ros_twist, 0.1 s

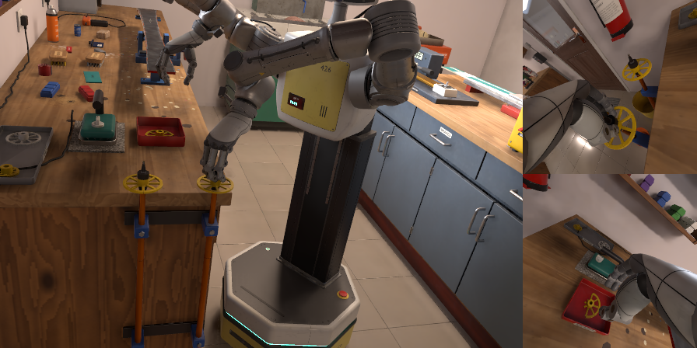R 429 -280 1056, 0 0 -100, 76 -65 0, 40, tips 14 22 134, 24 78 136, 7 79 136, -11 79 132. L 595 67 947, 0 0 -100, -98 -19 0, 16, tips 16 -36 133, 25 -67 135, 6 -69 135, -12 -63 132. Base. Camera 1332 740 1450, -72 -53 -44, -64 76 14

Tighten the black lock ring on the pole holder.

right_twist: {linear: {x: 0.000, y: 0.000, z: 0.000}, angular: {x: 0.00, y: 0.00, z: 0.00}}
right_gripper: {position: 0.040}
right_thumb: {thumb_x: 0.000, thumb_y: 0.000, thumb_z: 0.000}
right_index: {index_x: 0.000, index_y: 0.000, index_z: 0.000}
right_middle: {middle_x: 0.000, middle_y: 0.000, middle_z: 0.000}
right_ring: {ring_x: 0.000, ring_y: 0.000, ring_z: 0.000}
left_twist: {linear: {x: -0.002, y: -0.003, z: -0.004}, angular: {x: 0.01, y: 0.00, z: -0.25}}
left_gripper: {position: 0.001}
left_thumb: {thumb_x: 0.000, thumb_y: 0.010, thumb_z: 0.005}
left_index: {index_x: 0.000, index_y: 0.000, index_z: 0.000}
left_middle: {middle_x: 0.000, middle_y: 0.000, middle_z: 0.000}
left_ring: {ring_x: 0.000, ring_y: 0.000, ring_z: 0.000}
cmd_vel: {linear: {x: 0.000, y: 0.000}, angular: {z: 0.00}}
